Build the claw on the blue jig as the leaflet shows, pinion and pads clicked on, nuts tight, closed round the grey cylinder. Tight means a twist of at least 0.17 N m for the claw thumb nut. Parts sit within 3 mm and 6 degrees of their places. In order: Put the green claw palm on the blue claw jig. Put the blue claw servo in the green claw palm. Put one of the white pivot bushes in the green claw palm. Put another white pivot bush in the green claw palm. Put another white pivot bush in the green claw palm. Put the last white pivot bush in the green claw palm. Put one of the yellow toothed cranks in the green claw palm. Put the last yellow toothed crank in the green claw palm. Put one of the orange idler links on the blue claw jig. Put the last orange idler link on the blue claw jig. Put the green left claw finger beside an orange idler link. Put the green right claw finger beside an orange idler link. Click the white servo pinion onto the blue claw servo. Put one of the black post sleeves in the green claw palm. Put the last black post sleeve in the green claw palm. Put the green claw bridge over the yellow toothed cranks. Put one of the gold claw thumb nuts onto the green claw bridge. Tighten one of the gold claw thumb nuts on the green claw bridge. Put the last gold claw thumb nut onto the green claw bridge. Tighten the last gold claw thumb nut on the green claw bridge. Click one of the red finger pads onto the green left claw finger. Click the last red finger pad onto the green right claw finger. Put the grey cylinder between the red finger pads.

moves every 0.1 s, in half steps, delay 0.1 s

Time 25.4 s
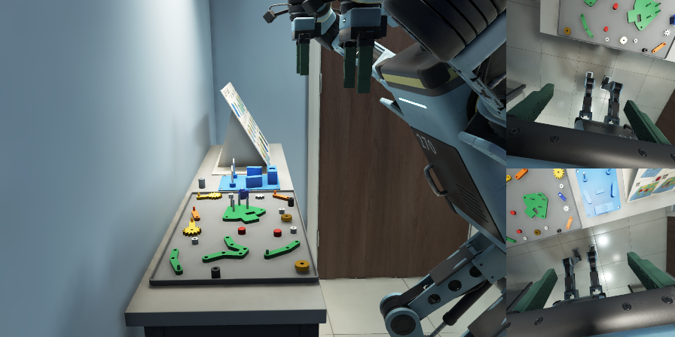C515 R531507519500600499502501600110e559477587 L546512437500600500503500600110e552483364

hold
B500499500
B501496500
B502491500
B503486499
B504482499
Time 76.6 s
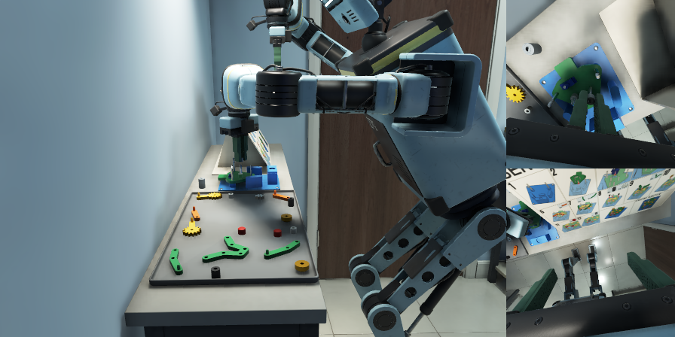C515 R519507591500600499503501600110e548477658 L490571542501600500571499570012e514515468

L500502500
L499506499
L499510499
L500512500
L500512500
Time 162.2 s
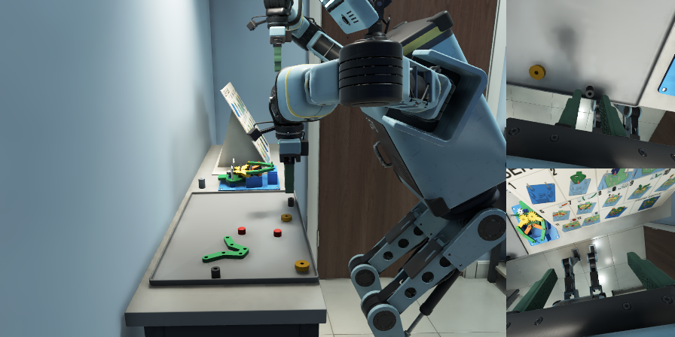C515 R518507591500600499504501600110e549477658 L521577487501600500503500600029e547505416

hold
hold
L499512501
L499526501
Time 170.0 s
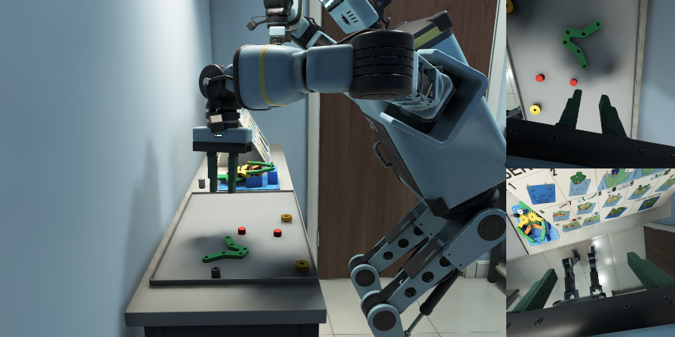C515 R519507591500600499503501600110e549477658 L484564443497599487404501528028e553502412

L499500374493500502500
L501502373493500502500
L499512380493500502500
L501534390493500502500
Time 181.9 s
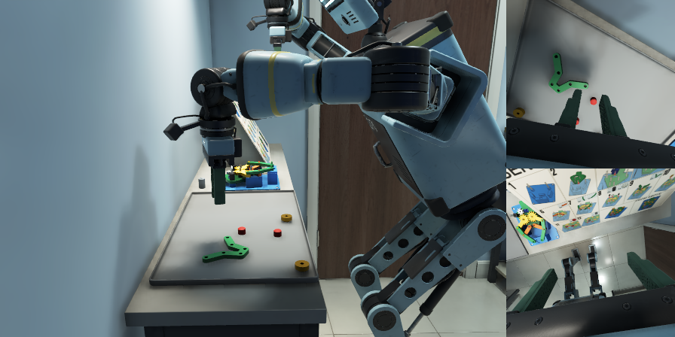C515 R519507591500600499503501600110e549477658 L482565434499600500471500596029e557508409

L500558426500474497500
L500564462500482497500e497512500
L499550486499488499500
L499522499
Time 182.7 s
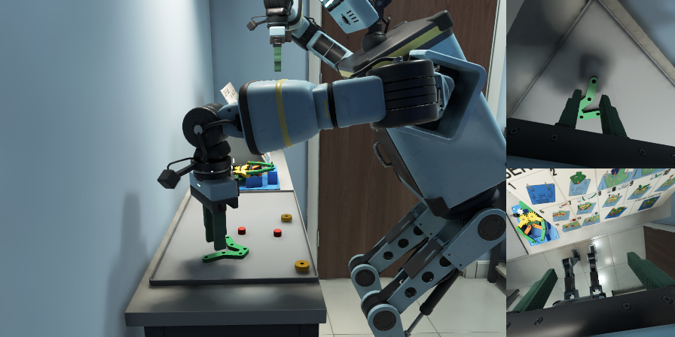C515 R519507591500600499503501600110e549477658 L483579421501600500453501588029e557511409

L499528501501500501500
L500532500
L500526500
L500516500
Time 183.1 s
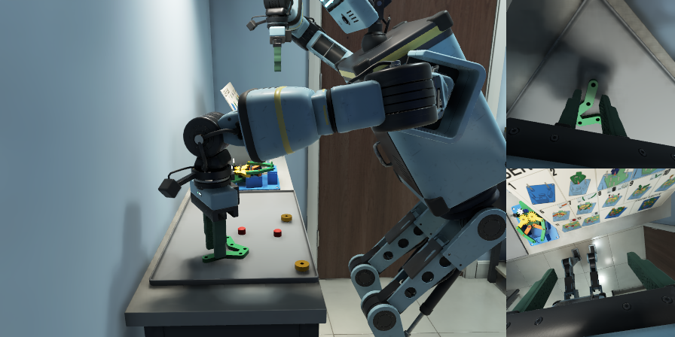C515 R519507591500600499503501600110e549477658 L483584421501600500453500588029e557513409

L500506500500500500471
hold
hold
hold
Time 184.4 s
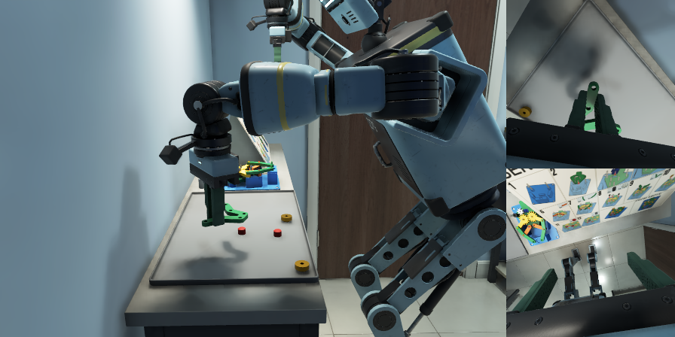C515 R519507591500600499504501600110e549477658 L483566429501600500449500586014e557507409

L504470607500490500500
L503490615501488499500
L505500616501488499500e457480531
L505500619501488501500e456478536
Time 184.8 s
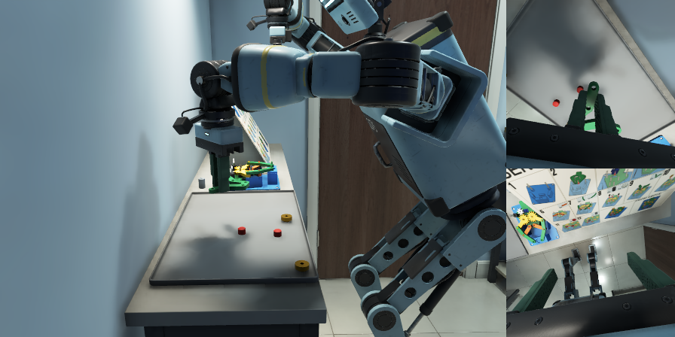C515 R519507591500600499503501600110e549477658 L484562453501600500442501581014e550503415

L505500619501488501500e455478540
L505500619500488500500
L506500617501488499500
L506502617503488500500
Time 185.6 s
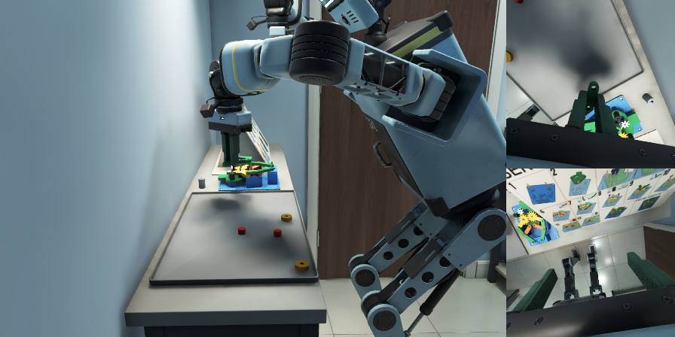C515 R519507591500600499503501600110e549477658 L486562505501600500429501570014e527495441

L505506613501490501500e458492589
L504512605500492500500e465494588
L505522578500494500500e476504565
L503530547
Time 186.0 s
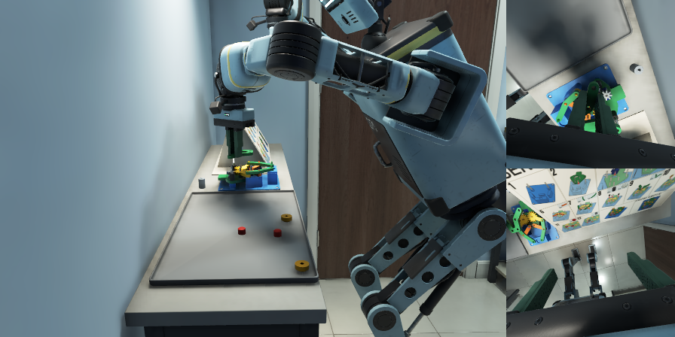C515 R519507591500600499504501600110e549477658 L487565528501600499424501565014e519495459

L499520518
L499506504
hold
hold
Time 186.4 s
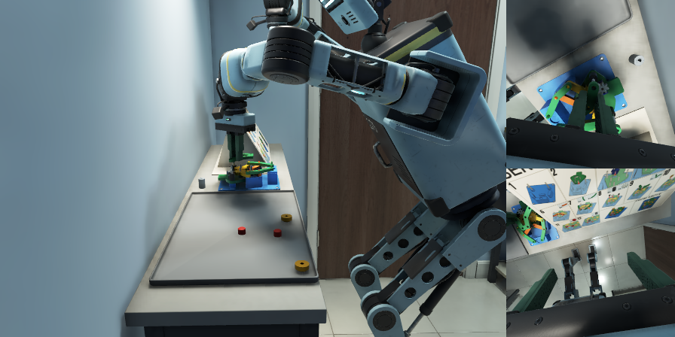C515 R519507591500600499503501600110e549477658 L487567530501600500424501565014e518496461

hold
L500504500501498501500
L500508500
L500510500
L500510500
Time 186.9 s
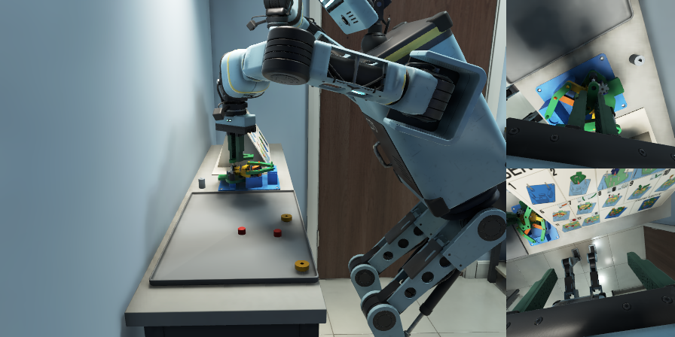C515 R519507591500600499503501600110e549477658 L487568530500600501423500564014e518497461

L500510500
L500510500
L500510500
L500510500
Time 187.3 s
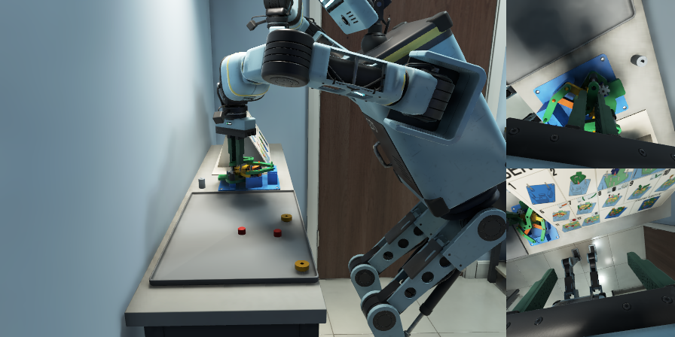C515 R519507591500600499503501600110e549477658 L487571530500600501423500564014e518498461

L500510500
L500510500
L500510500
L500510500
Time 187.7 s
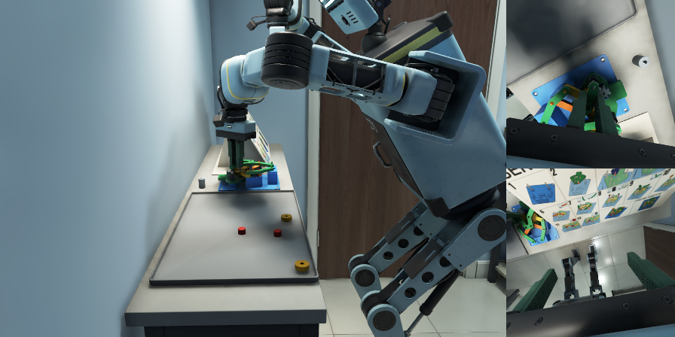C515 R519507591500600499503501600110e549477658 L487573530500600501424500564014e518499461

L500510500
L500510500
L500508500
L500508500
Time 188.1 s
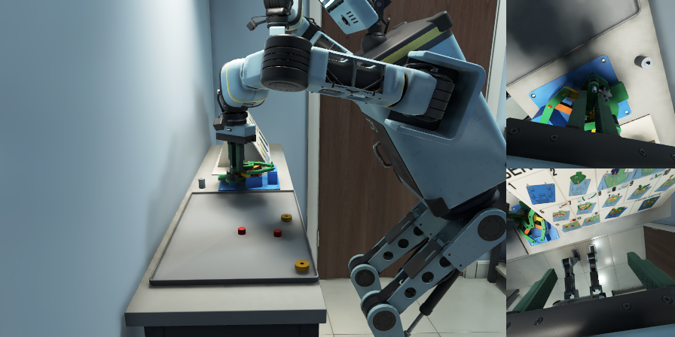C515 R519507591500600499503501600110e549477658 L487575530500600501424500564014e517500461

hold
L500502500
hold
hold
L500500500500500500510
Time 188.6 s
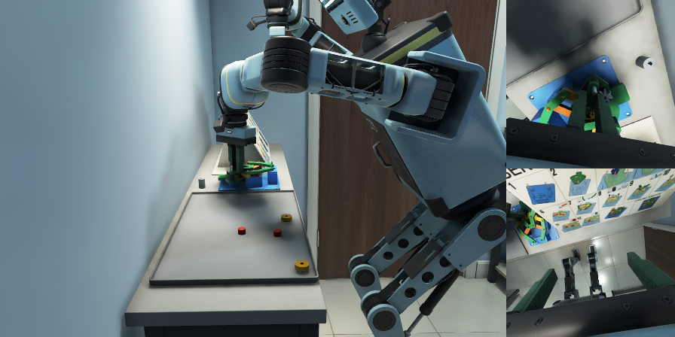C515 R519507591500600499503501600110e549477658 L487576530500600501424500564014e517501461

hold
hold
hold
L500484500
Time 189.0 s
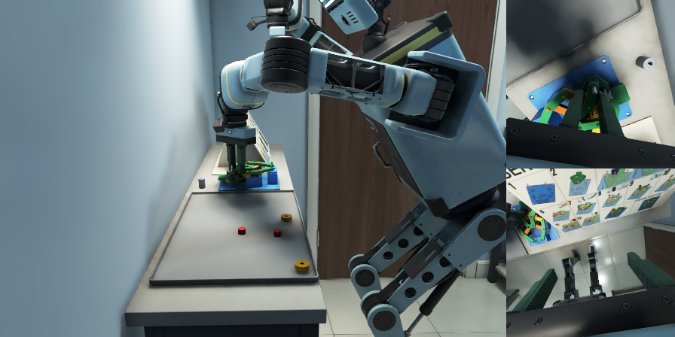C515 R519507591500600499503501600110e549477658 L487576530500600501424500564024e517501461

L500456500e507474498
L509446478500504500500e516466477
L527458441500508500500e529474437
L542478408500510500515e540486409
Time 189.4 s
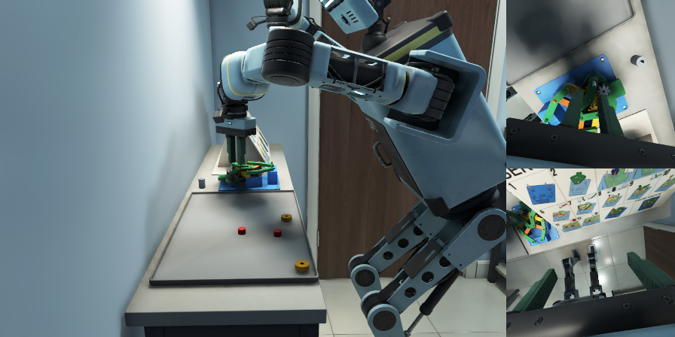C515 R519507591500600499504501600110e549477658 L489567527500600501425500566024e521495455

L547490396500514500500
L548498395499516499500
L548500395499516499500
L549502393499518499500e571514405
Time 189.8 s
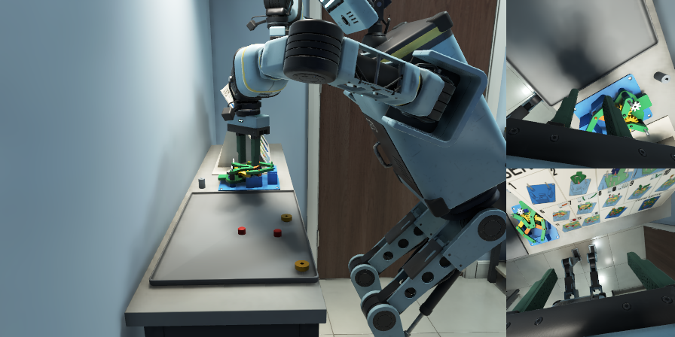C515 R519507591500600499503501600110e549477658 L499565505500600501432499573039e533496432

L549502393499518499500e579514412
L548502395500518497500
L548504395500518497500
L547518399499516499500
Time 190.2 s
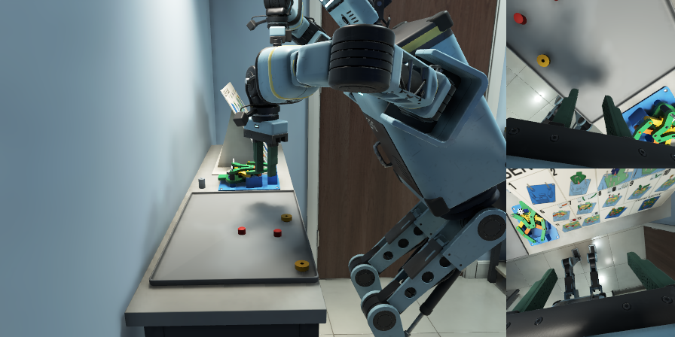C515 R519507591500600499503501600110e549477658 L509565481501600501443499582039e552502413

L543538409497514500500
L533554432499512499500
L515560463499508499500
L505548486
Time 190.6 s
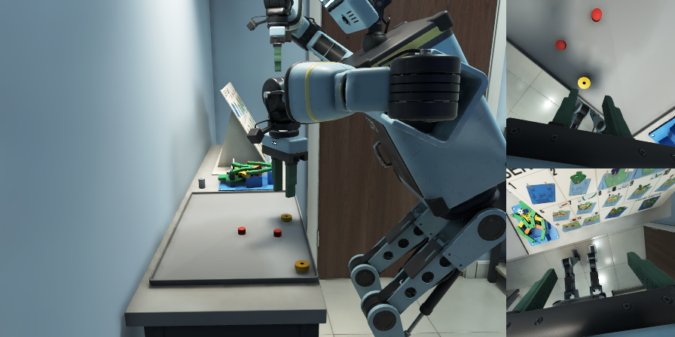C515 R519507591499600499503501600110e549477658 L518574464501600501451500587039e566511405

L500522497
L500504500500500500500
hold
hold
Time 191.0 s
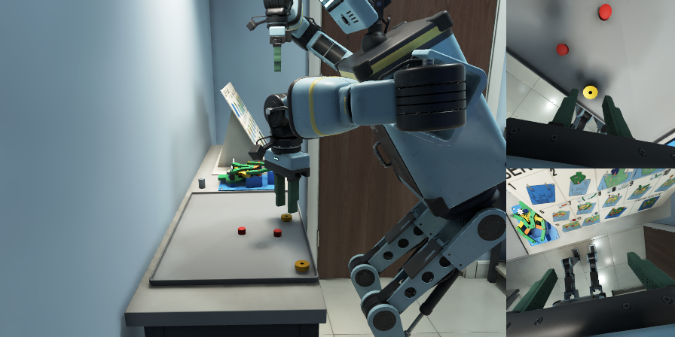C515 R519507591500600499504501600110e549477658 L518578463501600500452500588039e566512404

L500516500
L500530500e494502503
L500532500e496498502
L499524499
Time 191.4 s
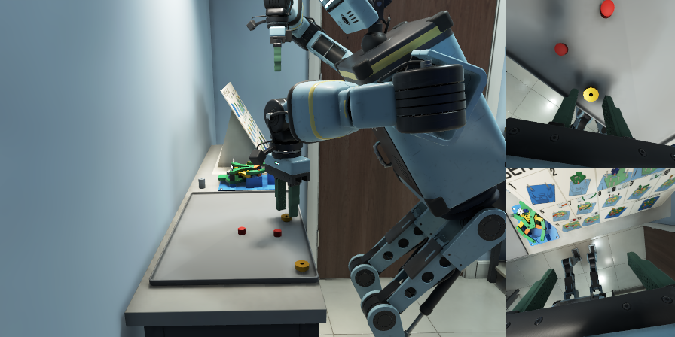C515 R519507591500600499503501600110e549477658 L518583463501600500452500588039e565512405

L500514500
L500506500500500500461
hold
L500500500
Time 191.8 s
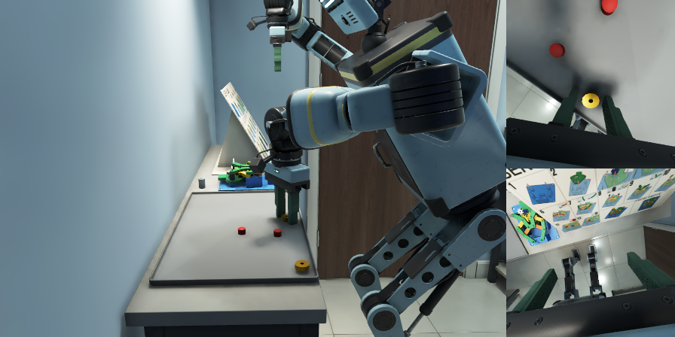C515 R519507591500600499503501600110e549477658 L518585463501600500452500588028e565513405

hold
L500496500
L499474501
L499446504500498500500
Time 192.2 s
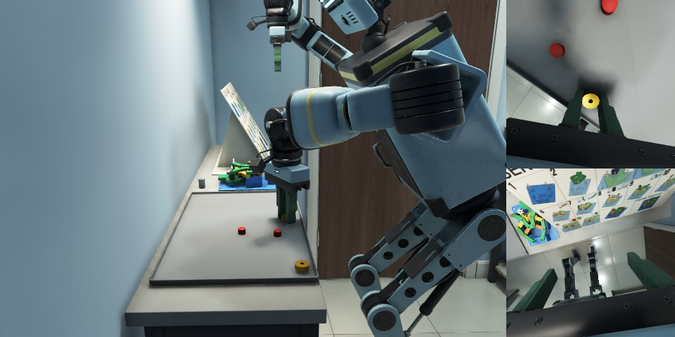C515 R519507591500600499503501600110e549477658 L518585463501600500452500588024e565512405

L494418516500494500500
L484406532500492500500
L467420559500490500500
L454444583500488500500e417442554
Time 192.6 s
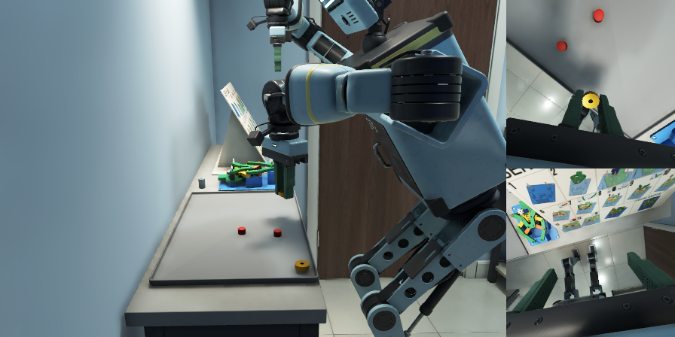C515 R519507591500600499503501600110e549477658 L515567468500600500448500586024e559505408

L447472598500488500500e405442573
L445490604500488500500
L443500606500486500500
L443500606501486501500
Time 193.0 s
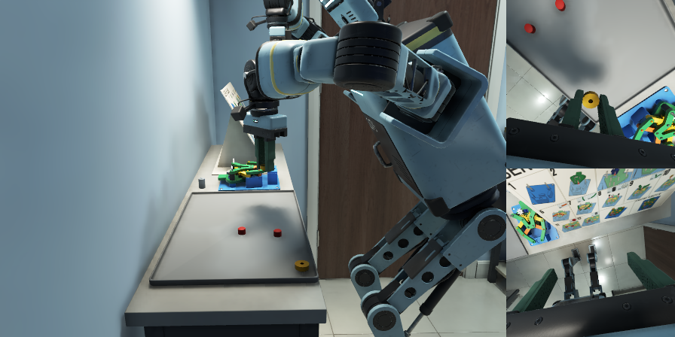C515 R519507591500600499503501600110e549477658 L504561490501600499440501580024e539496426

L443500606501488501500e429484595
L443502606501488501500e436490599
L443506603501488501500e445498598
L447514596501490501500e453506595
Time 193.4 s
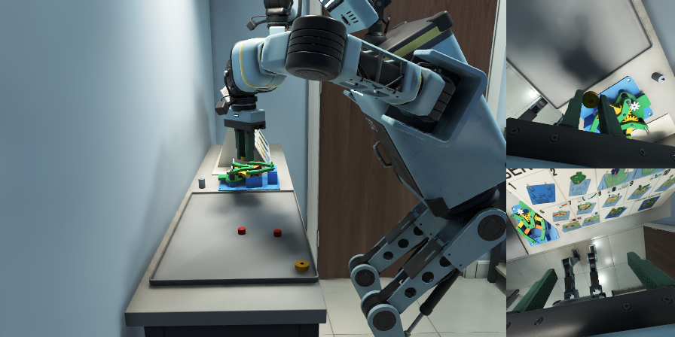C515 R519507591500600499504501600110e549477658 L491562513501600500433501574024e524493448

L460524570501494501500
L476532541
L488524516501498501500
hold
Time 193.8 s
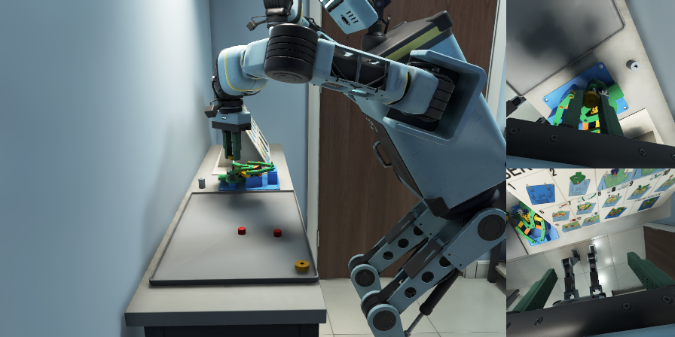C515 R518507591500600499503501600110e549477658 L484567526501600500430501571024e519497459

hold
hold
hold
L501504501
L501508501499500499500
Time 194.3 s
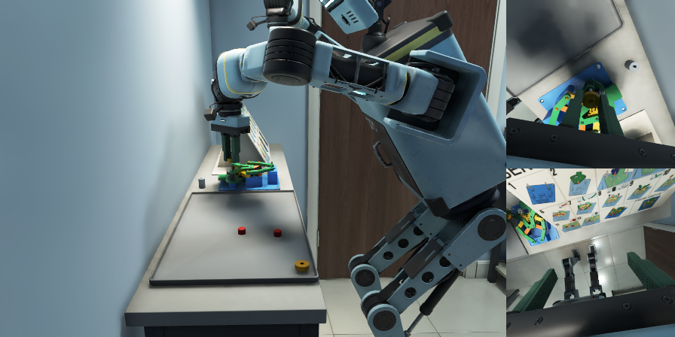C515 R519507591500600499503501600110e549477658 L484568526501600501429500571024e519497459

L501510501
L500510500
L500510500
L500510500
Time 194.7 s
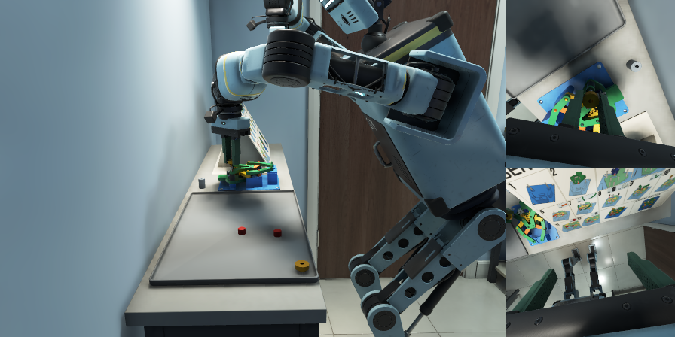C515 R519507591500600499503501600110e549477658 L484570527501600500429501571024e518498459

L500512500
L500512500
L500512500
L500510500
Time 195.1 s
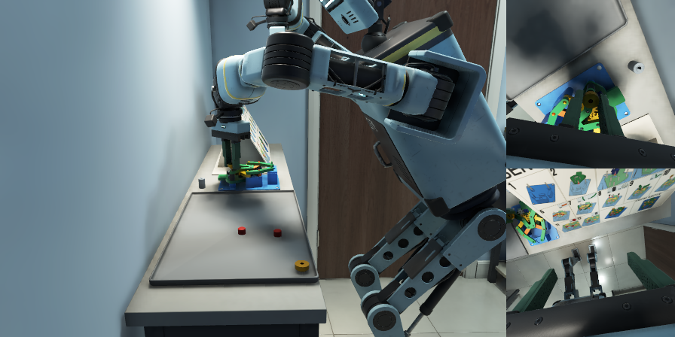C515 R518507591500600499503501600110e549477658 L484572527501600500430501571024e518499460

L500506500
hold
hold
L500500500
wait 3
L500502500500548500504
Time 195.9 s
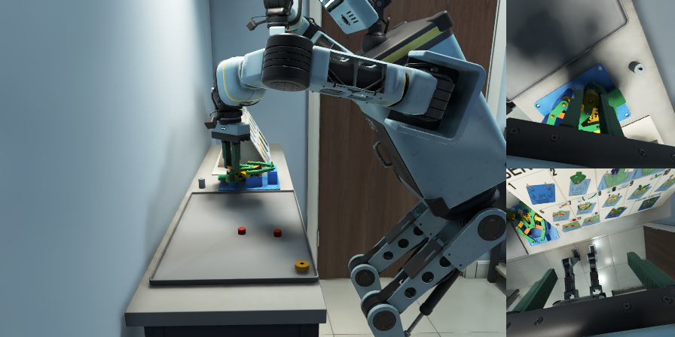C515 R519507591500600499503501600110e549477658 L484573527501600500429501571024e518500459

L500504500500594500500e498512496
L500504500500612500500
L500504500500614500500
L500504500500614500500e498514496
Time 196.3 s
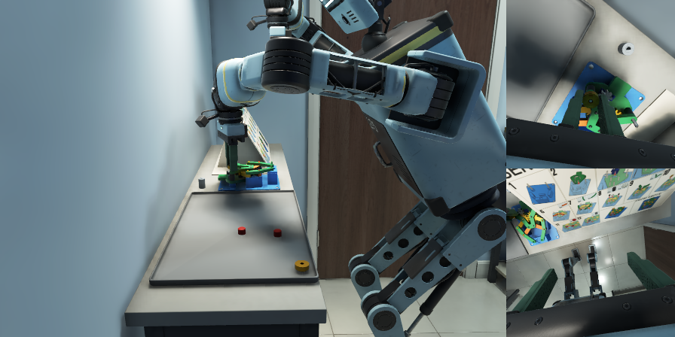C515 R519507591499600499503501600110e549477658 L484573526501600500488500599024e517503458

L501504501500614500500
L501504501500612500500e499510499
L501504501501612499500
L501504501501614499500e499510499
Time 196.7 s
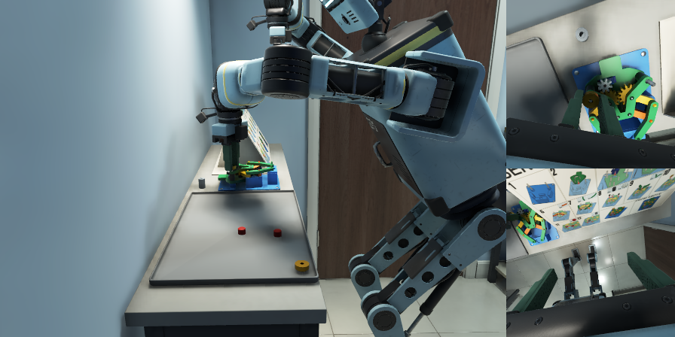C515 R519507591500600499503501600110e549477658 L484573526501600500566500575024e517505458

L503504500500614500500
L503504500500612500500
L503504500499612499500e499510499
L503504500499614499500
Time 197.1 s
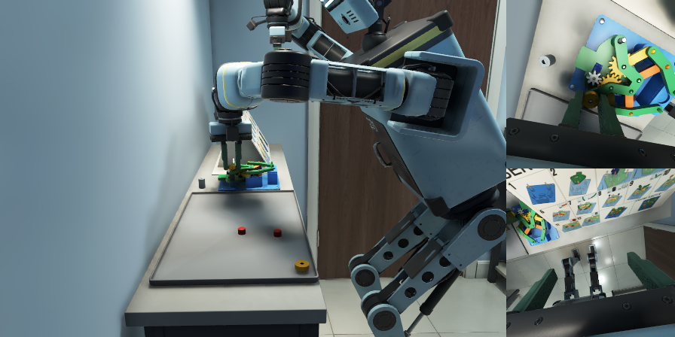C515 R518507591500600499503501600110e549477658 L484573526501600500600499500024e517507457

L503504500499614499500e500510497
L503504500501614499500
L503504500500614497500e499506501
L503504500499614499500
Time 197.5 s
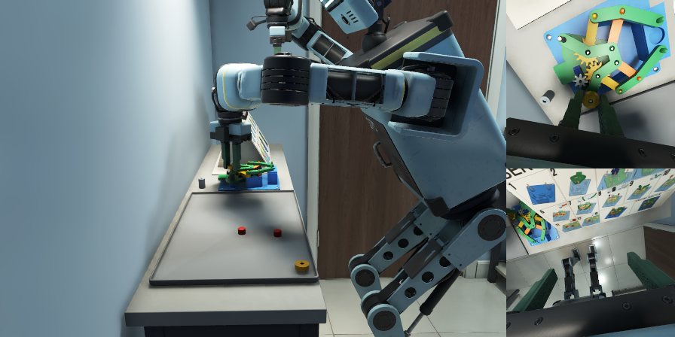C515 R519507591500600499503501600110e549477658 L484573526501600500566500425024e517509457

L503504500500612500500
L503504500501612499500e500506497
L503502500499614499500
L503502500499614499500
